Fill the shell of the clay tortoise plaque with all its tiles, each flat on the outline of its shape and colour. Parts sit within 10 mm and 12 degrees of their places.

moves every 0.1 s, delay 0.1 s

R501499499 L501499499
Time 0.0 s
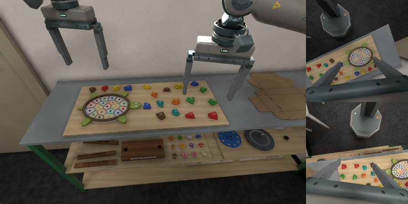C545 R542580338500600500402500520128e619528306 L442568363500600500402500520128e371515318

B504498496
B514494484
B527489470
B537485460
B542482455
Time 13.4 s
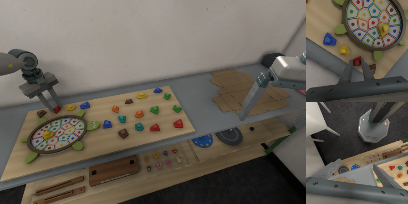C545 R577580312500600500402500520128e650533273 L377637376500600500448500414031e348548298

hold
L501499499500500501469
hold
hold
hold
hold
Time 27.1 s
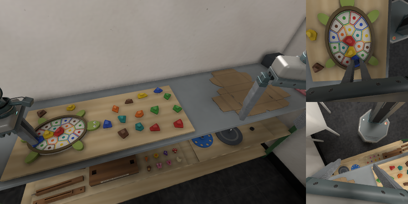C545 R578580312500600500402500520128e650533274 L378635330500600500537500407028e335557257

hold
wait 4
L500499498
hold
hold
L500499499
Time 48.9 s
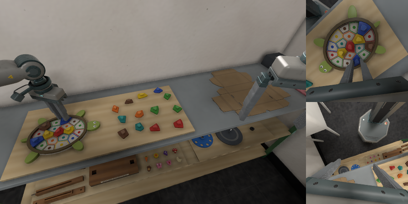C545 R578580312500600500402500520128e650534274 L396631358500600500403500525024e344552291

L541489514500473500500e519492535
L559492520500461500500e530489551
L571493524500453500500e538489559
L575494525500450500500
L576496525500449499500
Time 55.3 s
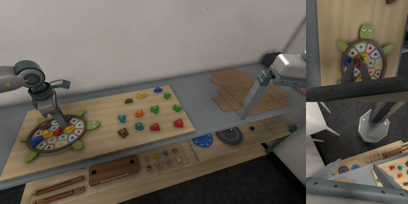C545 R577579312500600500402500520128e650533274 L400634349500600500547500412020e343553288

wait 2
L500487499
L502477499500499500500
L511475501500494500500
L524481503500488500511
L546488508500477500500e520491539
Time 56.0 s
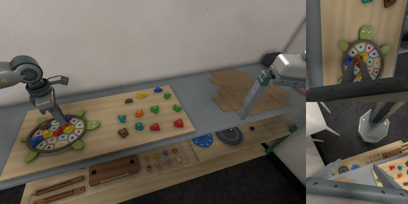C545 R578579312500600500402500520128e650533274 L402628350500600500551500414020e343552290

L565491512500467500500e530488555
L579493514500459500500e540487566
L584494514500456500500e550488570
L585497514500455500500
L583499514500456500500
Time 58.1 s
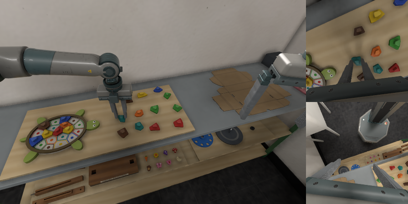C545 R577578311500600500402500520128e650533274 L462635361500600500600500504031e382550335

L500502499
hold
hold
L500499499500499500469
hold
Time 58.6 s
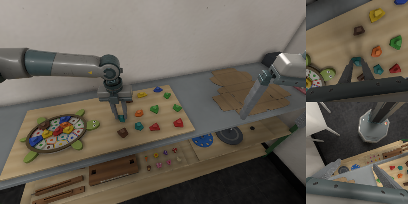C545 R577578311500600500402500520128e650533274 L462635361500600500600500504029e382550335

hold
hold
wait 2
L500487499
L498476499501502500500
L491467498501507500500
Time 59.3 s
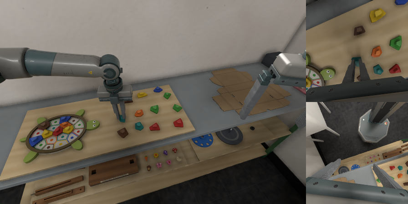C545 R577578311500600500402500520128e650533274 L462634361500600500600500505015e382549335

L480467495500514501500
L462474492500527500500
L447483488499539500500e458495466
L436490486499547500500e451498457
L431493485500550501500e451501452
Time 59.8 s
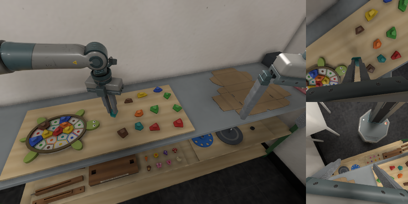C545 R577579311500600500402500520128e650533274 L449623358500600500596500471015e368545324

L431495485500551501500e453503449
L431496485500552501500
L431498485500552501500
L431500485500552501500
L431501485500552500500
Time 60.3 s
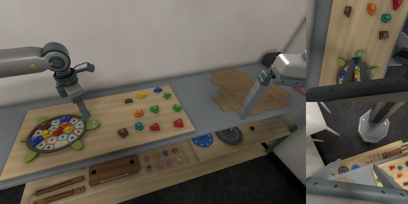C545 R577578312500600500402500520128e650533274 L417622352500600501545501411015e349548300

L433502485499551500500
L438504486499547501500
L446506487500541501500
L460506490500531501500
L472506493500521501500
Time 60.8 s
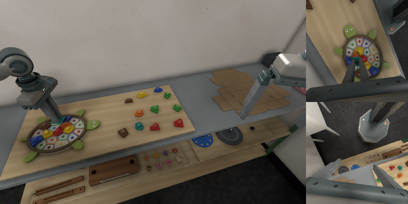C545 R578578312500600500402500520128e650533274 L394624347501600500486500401015e340552280

L485512496500512501500
L494519498
L499517499
hold
hold
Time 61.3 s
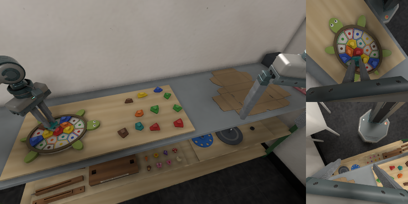C545 R578578312500600500402500520128e650533274 L388630346500600500472500404015e339553278

L501500499
hold
hold
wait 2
L500501499
L500503499
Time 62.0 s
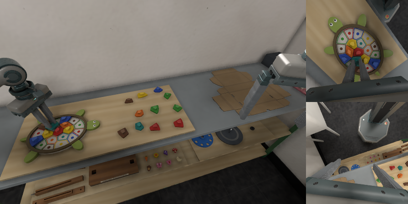C545 R578578312500600500402500520128e650533274 L388630346500600500472500404015e339553278

L500505499
L501506499
L501506499
L501505499
L500503499
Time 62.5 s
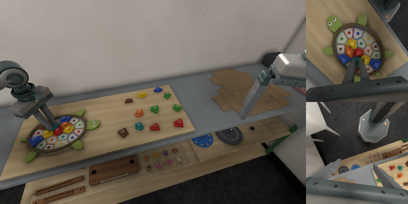C545 R578578312500600500402500520128e650533274 L388633346500600500472500404015e339553278

L500501499501500500510
L500500499501500500507
hold
hold
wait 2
L501487499
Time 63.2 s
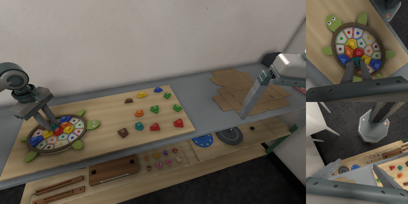C545 R578578312500600500402500520128e650533274 L388634346500600500472500404022e339554278

L503477498
L512475498500497500500
L525481497500493500510
L547487496499485500500
Re500502501 L567490495500479500500e518490546
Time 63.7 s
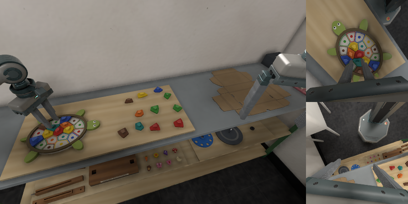C545 R578578312500600500402500520128e650533274 L395626346500600500480500402032e340552282

L581492493500474500500
L586493492500473500500
L587495491500472499500
L587497491500472499500e547489570
L587499491500472499500e555490571
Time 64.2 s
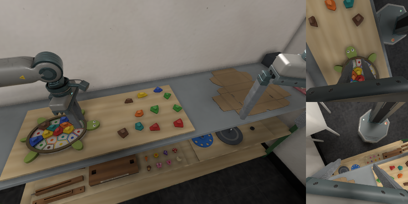C545 R577578312500600500402500520128e650534274 L430624343499600501518501402032e354548308

L586501491500472499500e564491570
L580505492500474499500
L570510493500478499500
L552515494500483499500
L535517496500488499500
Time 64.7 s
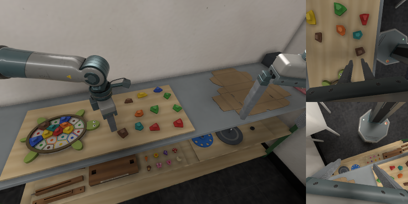C545 R577579312500600500402500520128e650533274 L461627340499600500550501413032e378547332

L519513497
hold
hold
hold
hold
hold
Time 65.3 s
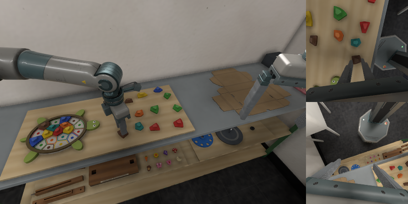C545 R577578312500600500402500520128e650533274 L466631340500600500555500416032e383549335

hold
L499499500
L498500500
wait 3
L500506499
L500512499
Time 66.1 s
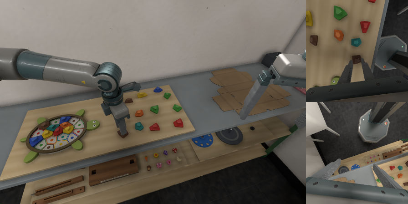C545 R577578312500600500402500520128e650534274 L466631340500600500555500416032e382549335

L500513499
L500510499
L500506499
L500503499
hold
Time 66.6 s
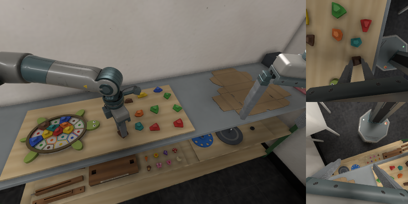C545 R577578312500600500402500520128e650534274 L466635340500600500555500416032e383552335

hold
L500499499500500500468
hold
hold
hold
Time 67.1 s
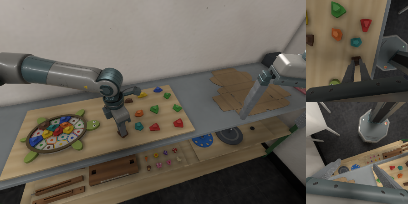C545 R577578312500600500402500520128e650534274 L466636340500600500555500416017e383552336

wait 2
L500488499e500491500
L499476499500501500500e499483499
L495468501500506500500
L489467502500513500500
L479476505500526500500
L470485507500537500500
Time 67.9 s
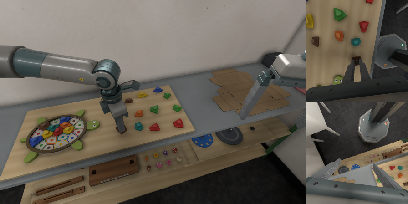C545 R577579312500600500402500520128e650534274 L464626341500600500547500412017e379546333

L464492509500545500500
L462495510500548500500e470499475
L462496510500549501500
L462496509500549501500
L462497509500549501500
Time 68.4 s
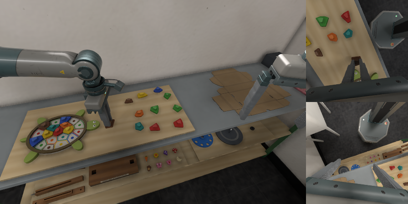C545 R577579312500600500402500520128e650534274 L449623345500600500484500401017e366545322

L462497509500549500500
L462498509500549500500e476503474
L462498510500549500500e480501476
L462499510500549500500e482501477
L462500510501549501500
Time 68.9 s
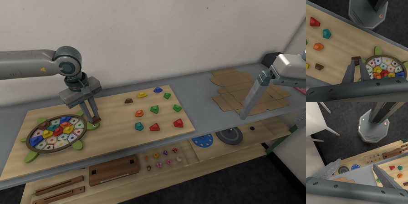C545 R577578312500600500402500520128e650534274 L433622349500600500424500435017e356546311

L461501509501549501500
L462501509501549501500
L462501509500549500500
L463502509500549500500
L466503509500545500500
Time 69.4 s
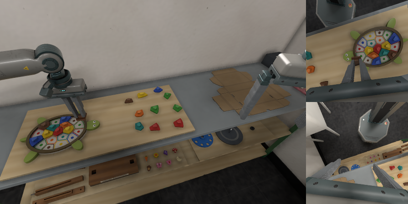C545 R577578312500600500402500520128e650534274 L417623354500600500400500500017e349549301

L470504508501540501500
L478503506501530501500
L485504503500520501500e497500495
L492511501500511500500e500499499
L497519500
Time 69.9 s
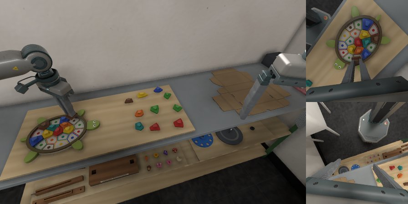C545 R577578312500600500402500520128e650534274 L407625357500600500411500546017e347550297

L499517499
hold
hold
hold
L501499499
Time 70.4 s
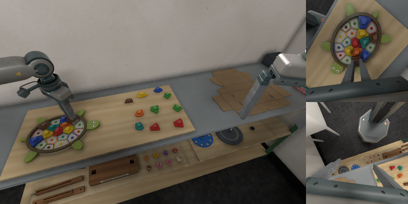C545 R577578312500600500402500520128e650534274 L406630357500600500412500548017e347550297

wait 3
L501499499
hold
hold
L501500499
L501502499
L501504499
L501505499
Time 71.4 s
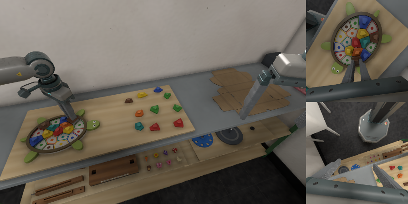C545 R577578312500600500402500520128e650534274 L407631357500600500412500548017e347551297

L500506499
L500506499
L500504499
hold
L501500499500500500510
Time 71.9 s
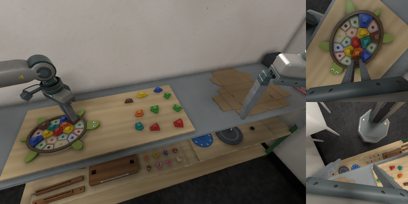C545 R577578312500600500402500520128e650534274 L407633357500600500412500548017e347551297

L501500499500500500507
hold
L500499499
hold
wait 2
L500487499
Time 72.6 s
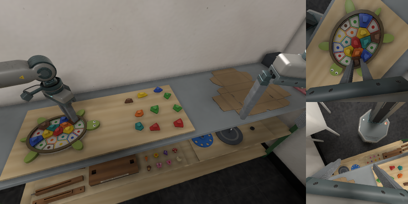C545 R577578312500600500402500520128e650534274 L407634357500600500412500548024e347551297

L502477500
L509475504
L520481510500498501507
L537488519500495501500
L552491528500493500500
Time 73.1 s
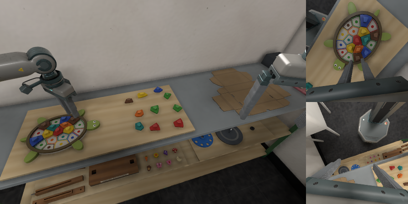C545 R578578312500600500402500520128e650534274 L412626360500600500411500546031e350549303

L563493534500492500500e545490559
L567494535500492500500
L568495536501492500500
L568497536501492500500
L568499536501491500500
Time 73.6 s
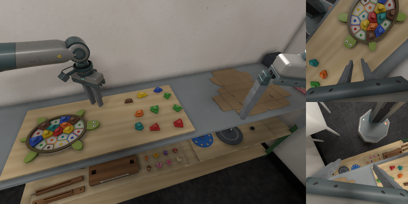C545 R577578312500600500402500520128e650533274 L439624375500600500407500536031e370546326

L567501535501491500500
L562504533501492499500e560499539
L554508528501494499500e553502531
L540513521501495499500
L527516514
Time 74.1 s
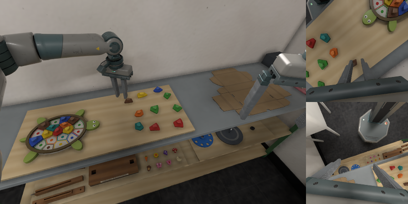C545 R577578311500600500402500520128e650533274 L463627388500600500403500525031e393546341

L514513507
hold
hold
hold
hold
hold
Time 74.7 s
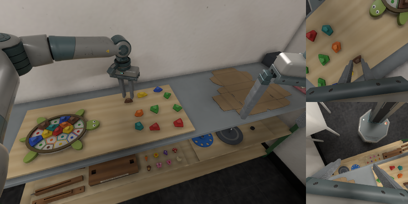C545 R577578311500600500402500520128e650533274 L467630390500600500403500524031e397548343

hold
L499499499
hold
L499499499
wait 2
L499506499
L499512499
L499514499e505506503
L500511499
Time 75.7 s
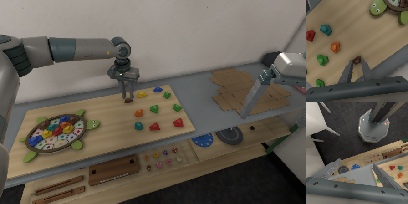C545 R577578311500600500402500520128e650533274 L467634390500600500403500524031e397550343

L500506499
hold
hold
hold
L500499499500499500468
hold
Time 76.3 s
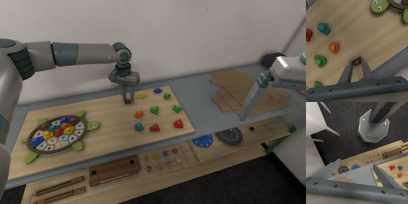C545 R577580311500600500402500520128e650534274 L467637390500600500403500524031e397552343

hold
hold
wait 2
L499487499
L498476498
L491466492500501500500
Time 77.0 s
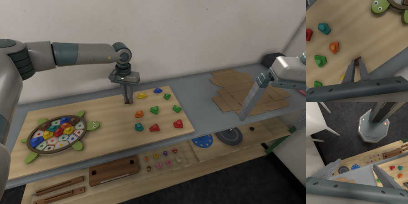C545 R577580311500600500402500520128e650534274 L467634390500600500403500523016e397550343

L481466481
L463472465500502500500
L447481450500503500500
L435487440499503500500e433493454
L431491435499503500500
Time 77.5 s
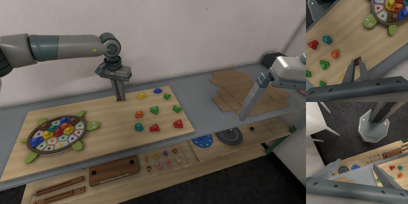C545 R577580311500600500402500520128e650534273 L454624378500600501403500526016e378545332

L431494434499503500500
L431496434499504501500
L431498434498504501500
L431500434498504501500
L432502434
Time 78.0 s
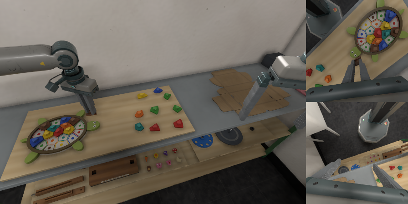C545 R577580312500600500402500520128e650534274 L425622352500600501405500531016e351548303

L433503435499503500500
L438505440499503500500
L446506447
L459508460499502501500
L473510472
